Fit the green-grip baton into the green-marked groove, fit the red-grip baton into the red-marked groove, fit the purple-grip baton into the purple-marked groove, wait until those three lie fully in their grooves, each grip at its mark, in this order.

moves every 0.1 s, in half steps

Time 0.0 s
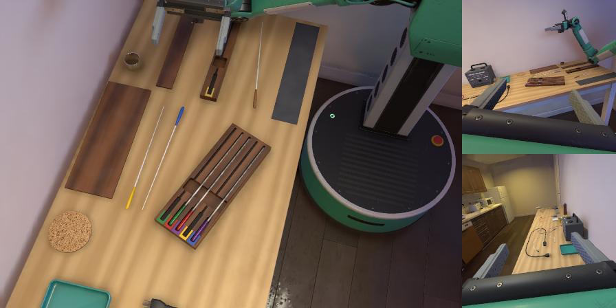C564 R485686394485507401401498515110e513760494 L626706308409507541541533585110e715757350

R503498502500500500460 L503498502
R502498494500500500460
R500500481499500497460
R495504463499500494460
R491512447499500494460
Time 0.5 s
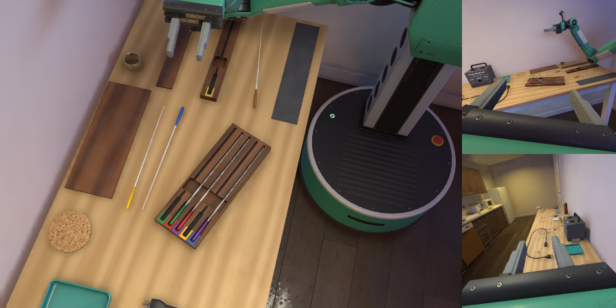C564 R483687388486507401401501515033e512758493 L626706308409507541541533585110e715757350

R488518438499500494467
R484522435500502493500
R483528434500502493500
R483532434497500493500
R481540433503502492500
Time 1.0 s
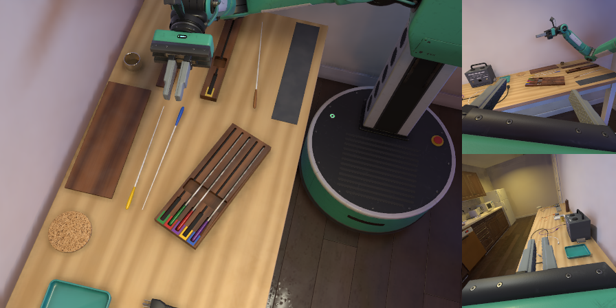C564 R478695369486507401401508515011e508753489 L626706308409507541541533585110e715757350

R482544436513504491500
R485550438521506490500
R487556442528508490500
R490562446535510489500e461392494
R495566449537510490500
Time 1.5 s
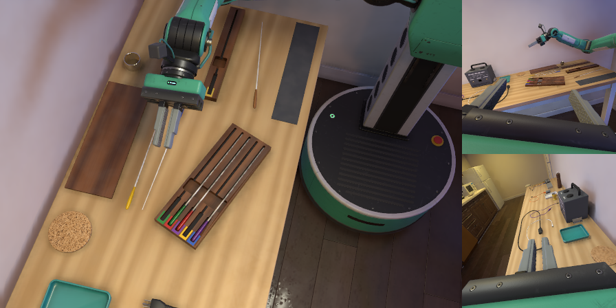C564 R474711352481533407404513524011e500735486 L626706308409507541541533585110e715757350

R498562463533510490500e472378489
R497552479524510492500e485432476
R497542486520508494500e494496465
R503542488520508494500e499538450
R511556490526510493500
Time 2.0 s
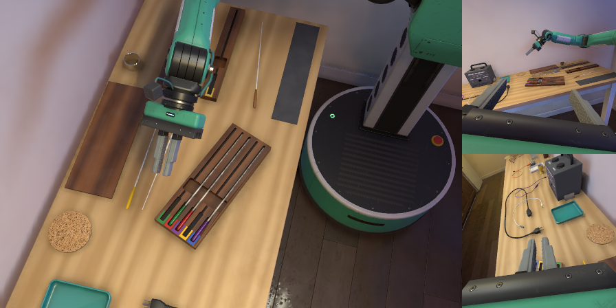C564 R473725345477554419407513534011e496723480 L626706308409507541541533585110e715757350

R515572498533510490500
R520582513535512489500
R523584527534512491500 L503498502
R528586537534514491500
R533588545536514492500
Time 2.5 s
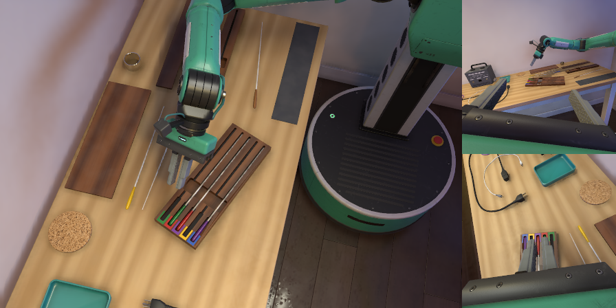C564 R479748350476578443413508548011e496729472 L626706308409507541541533585110e715757350

R538594548536514492500
R540592549534514491500
R535574542528510494500
R526550531519506496500
R514524516508504498500
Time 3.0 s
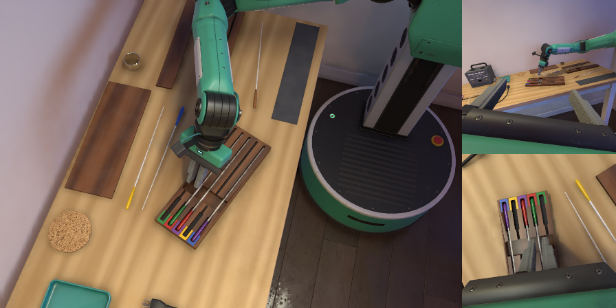C564 R487767360477591465418500557011e497732471 L626706308409507541541533585110e715757350

R506506506503502499500
hold
hold
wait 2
R503494502
R505494503
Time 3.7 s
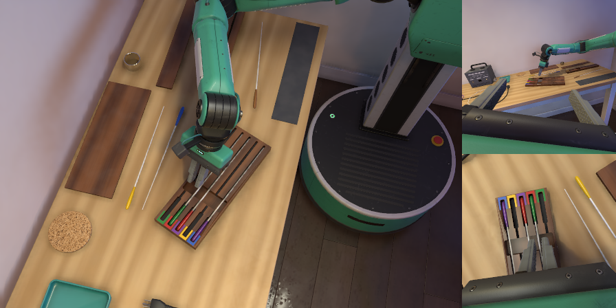C564 R488768360477591467418500558011e497733471 L626706308409507541541533585110e715757350

hold
hold
hold
R503508499
R506522499500498500500
R506534499
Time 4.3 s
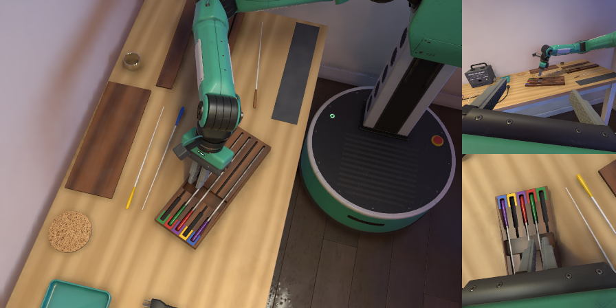C564 R488770360477591467418500557011e497733471 L626706308409507541541533585110e715757350

R504536500
R504534500
R503528502
R502522501
R502512501
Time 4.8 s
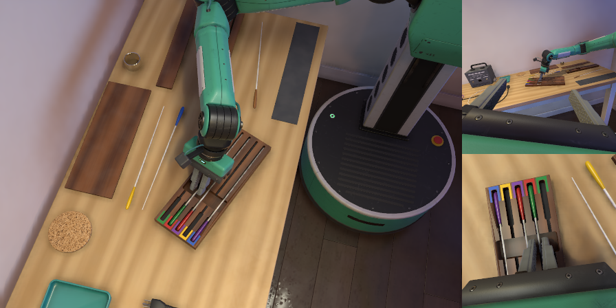C564 R488779360477591466418500557011e498736472 L626706308409507541541533585110e715757350

R502504501
hold
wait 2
R502498504500500500489
hold
R502496501
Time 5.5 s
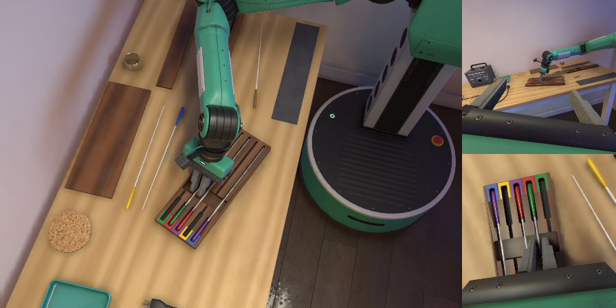C564 R488780360477591467418500557011e498736472 L626706308409507541541533585110e715757350

hold
hold
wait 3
R503494502
R503488502
R502482501
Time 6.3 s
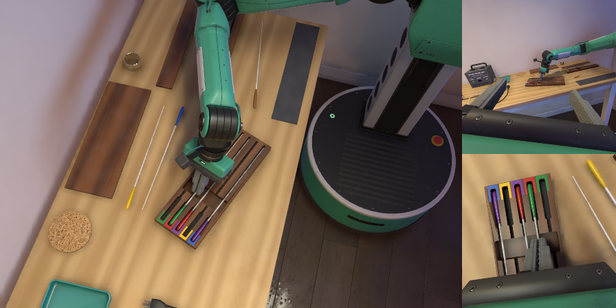C564 R489779360477591467418500557002e498736472 L626706308409507541541533585110e715757350

R502478501
R501478503504500505500
R497480505511500516500
R496484507515500524500
R494486506517500525500
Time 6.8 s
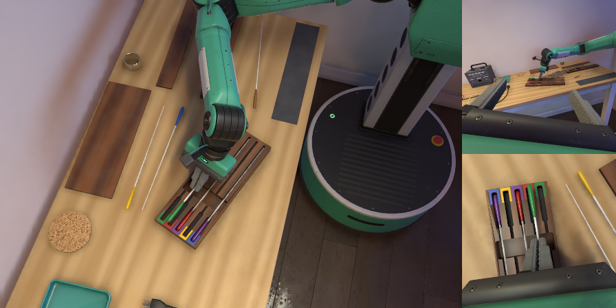C564 R488775361468591473418488556002e498736468 L626706308409507541541533585110e715757350

R494488506517500525500
R493492507517500525500
R492496509517500525500
R492500509517500525500
R493502507515500524500
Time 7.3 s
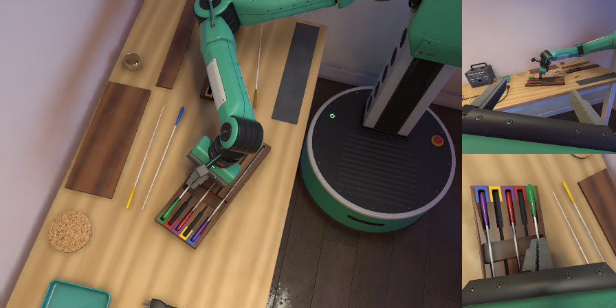C564 R485774362448584487424461552002e499739461 L626706308409507541541533585110e715757350

R496504507515500524500
R497504505513500520500
hold
hold
hold
R503498502
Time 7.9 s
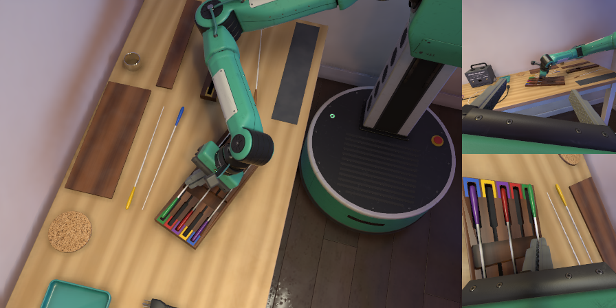C564 R484775363437578494430447548002e500741458 L626706308409507541541533585110e715757350

hold
R503500502
hold
hold
hold
R501502503
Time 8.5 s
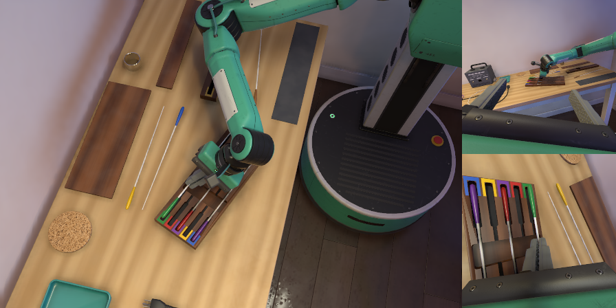C564 R484776363437578494430447548002e500741458 L626706308409507541541533585110e715757350

R501510503499500502500
R502512501
R502512501
R502508501
R502506501
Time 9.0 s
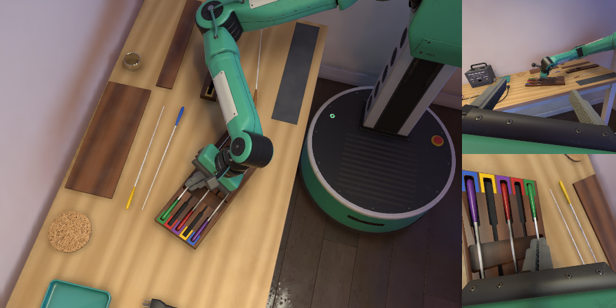C564 R484779363437577494430447548002e500742458 L626706308409507541541533585110e715757350

hold
hold
R503496502
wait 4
R502496501
hold
R502496501
hold
hold
R502496501500500500514
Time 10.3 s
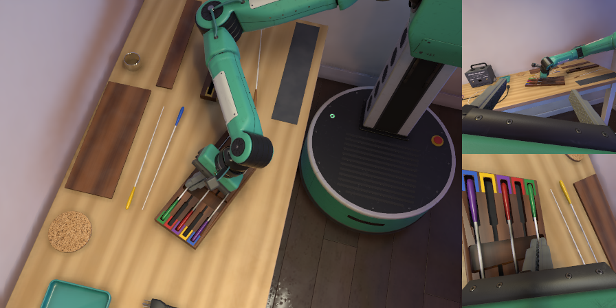C564 R484779363437577494430447548002e500742458 L626706308409507541541533585110e715757350

R502496501500500500506
hold
hold
hold
hold
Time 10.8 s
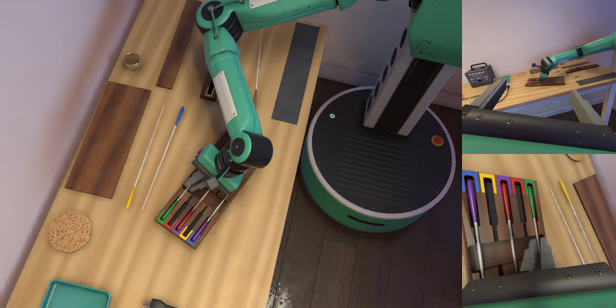C564 R484779363437577494430447548007e500742458 L626706308409507541541533585110e715757350

R504494500
R507490500
R508482498
R509476497
R510478495496500495500e494482494
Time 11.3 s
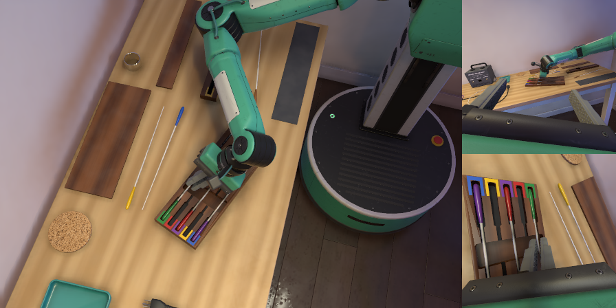C564 R486776362437578493430447548007e500741457 L626706308409507541541533585110e715757350

R512482493487500482500e490474508
R514486493482500472500e491480518
R520490491480500468500
R524494489477500469500
R525498487477500469500
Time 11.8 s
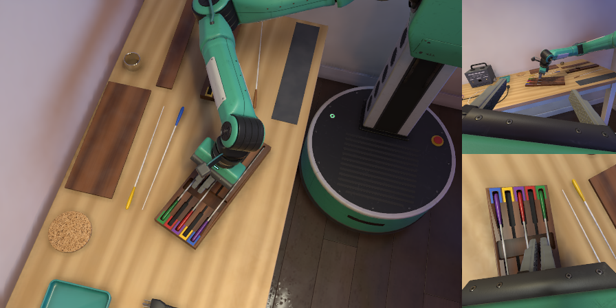C564 R490774359459588478420476555007e498736462 L626706308409507541541533585110e715757350

R521502490480500468500
R518506490480500468500
R513506494484500478500
R506502499490500489500
hold
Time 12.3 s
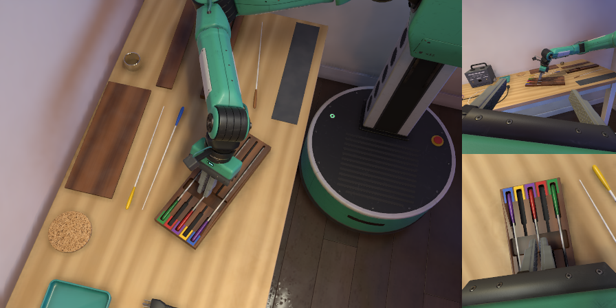C564 R493775357477591466418500557007e497734468 L626706308409507541541533585110e715757350

R502496501
hold
R502506501502500501504
R503520499
R503524499500498500500
R504518500
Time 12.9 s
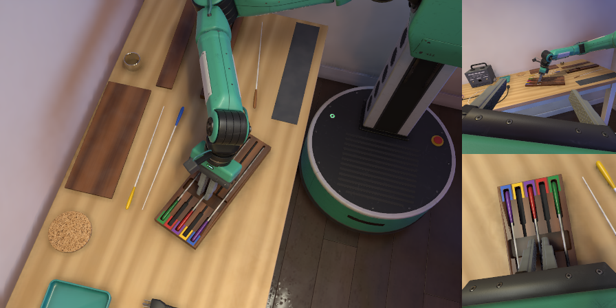C564 R493779357477591467417499556011e498735468 L626706308409507541541533585110e715757350

R503510502
hold
hold
hold
R502496501500500500489
hold
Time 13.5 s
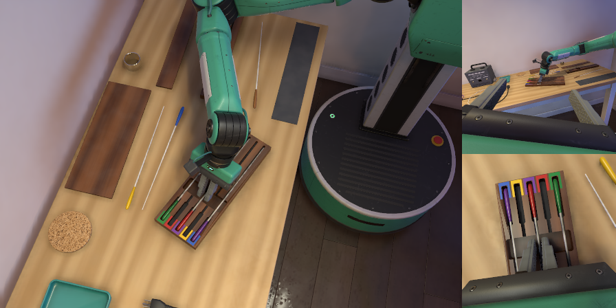C564 R493780357477591467417500556011e498736468 L626706308409507541541533585110e715757350

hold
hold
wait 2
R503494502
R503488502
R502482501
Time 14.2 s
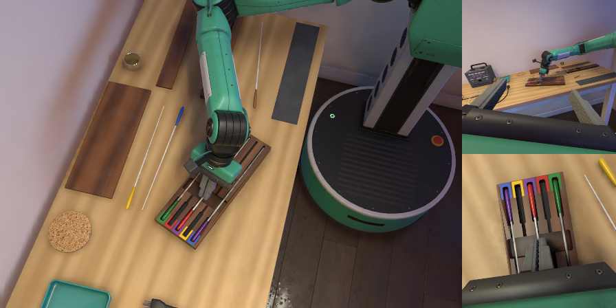C564 R493780357477591467417500556002e498736468 L626706308409507541541533585110e715757350

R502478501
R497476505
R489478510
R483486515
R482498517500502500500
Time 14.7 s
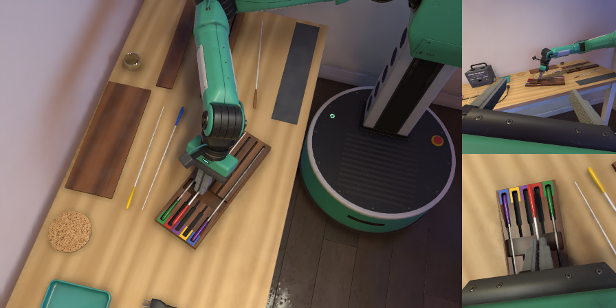C564 R490775359477591467417500556003e497733470 L626706308409507541541533585110e715757350

R487504513
R493502507
hold
hold
hold
R502502501
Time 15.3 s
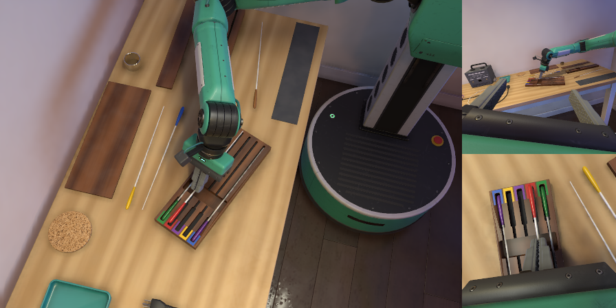C564 R488776360477591467418500557002e497731472 L626706308409507541541533585110e715757350

R502508501
R503514502499500502500
R503514502
R502512501
R502510501
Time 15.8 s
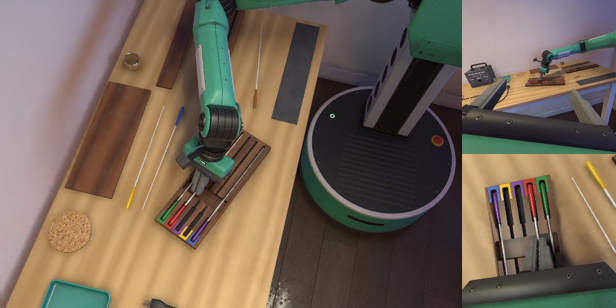C564 R488780360476591466418499557002e497732472 L626706308409507541541533585110e715757350

hold
hold
hold
R502498501500500500514
R502498501500500500506
hold
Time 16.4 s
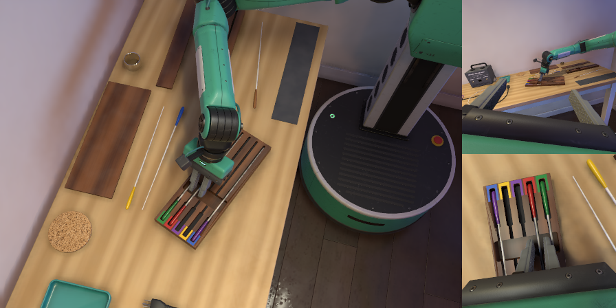C564 R488781360476591467418499557008e497733472 L626706308409507541541533585110e715757350

hold
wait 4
R502494501
R502488501
R503482502
R503478502
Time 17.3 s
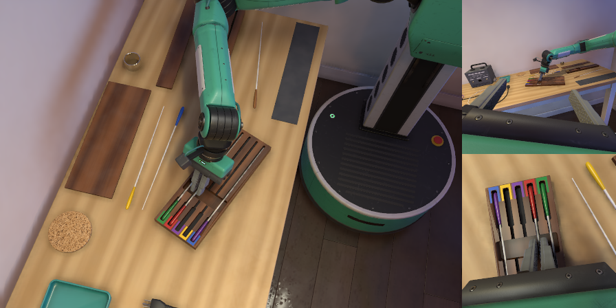C564 R488779360476591466418500557007e497732472 L626706308409507541541533585110e715757350

R506478499500498493500
R513482494501496477500
R521486490502494468500
R526486486501494465500
R531490484502494463500
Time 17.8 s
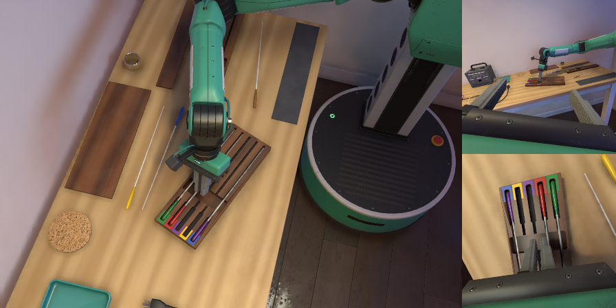C564 R492775357497594467417517554007e497733469 L626706308409507541541533585110e715757350

R535492482500494462500
R534496481499494464500
R531500484501494465500
R529504485502494463500
R525506487502494463500
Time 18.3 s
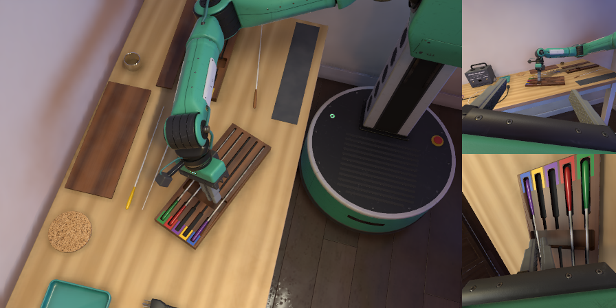C564 R500775352531590468425544549007e499740461 L626706308409507541541533585110e715757350

R517506492501494472500
R509500497
hold
hold
hold
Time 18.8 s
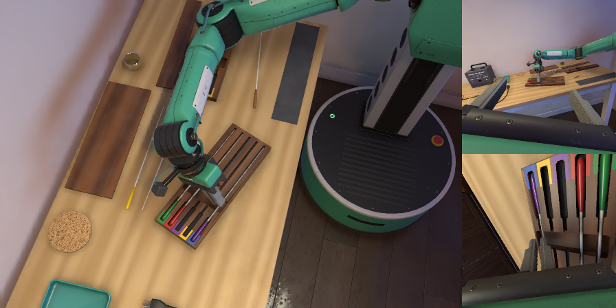C564 R502775351543585470430553548007e501743458 L626706308409507541541533585110e715757350

R503512502500500500500
R505524503
R503522502
R502512501
R502506501
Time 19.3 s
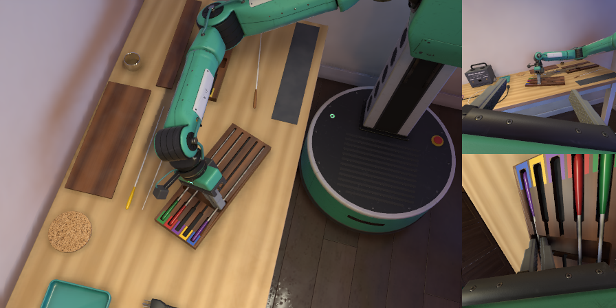C564 R503780351543585470430553548007e501744458 L626706308409507541541533585110e715757350

R501504503
hold
R500502504500500500500
hold
hold
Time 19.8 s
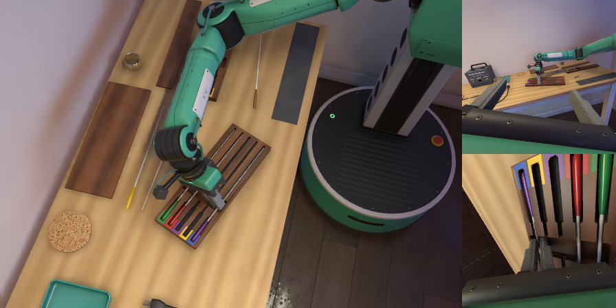C564 R502781351544585469430553547006e501744458 L626706308409507541541533585110e715757350

R501502503500500500494
hold
hold
R501502503502500501500
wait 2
R502500504
R502496504
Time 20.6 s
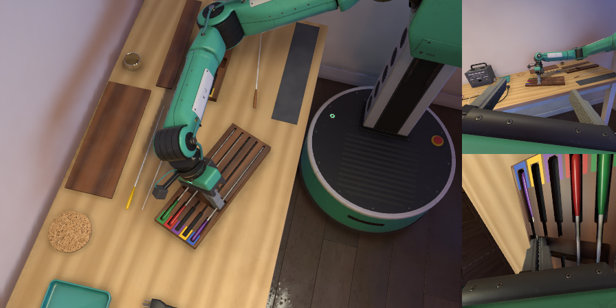C564 R502781351544584469430554547002e501744458 L626706308409507541541533585110e715757350

R502490501
R502480501
R500474504
R486474515503500507500
R470480524507500512500
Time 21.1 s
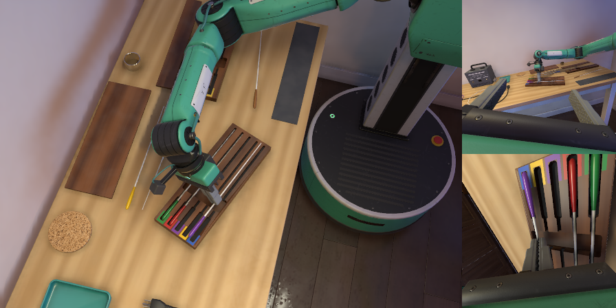C564 R500776353541586471428550549002e500742459 L626706308409507541541533585110e715757350

R463490528510500514500
R464500527509500513500
R479502515505500508500
R494500506
hold
R503498502
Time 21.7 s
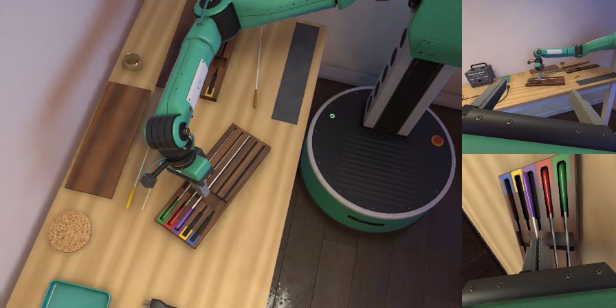C564 R493776357535590476425543551002e499739460 L626706308409507541541533585110e715757350

hold
hold
R501502503
R501508503
R502512504
R503514502
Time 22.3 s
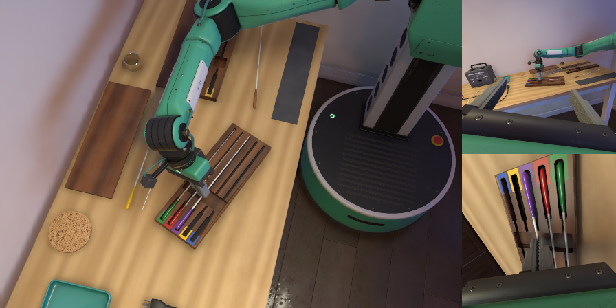C564 R493778357535590476425543551002e499739461 L626706308409507541541533585110e715757350

R502512501
R502508501
R503504502
hold
hold
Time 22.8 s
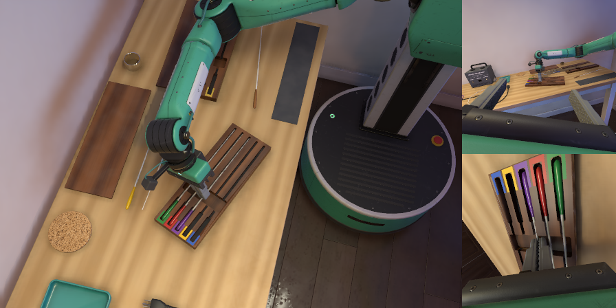C564 R493781358535590476425543551002e499740461 L626706308409507541541533585110e715757350

hold
R502498501502500501515
R502498501502500501506
hold
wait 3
R502494501
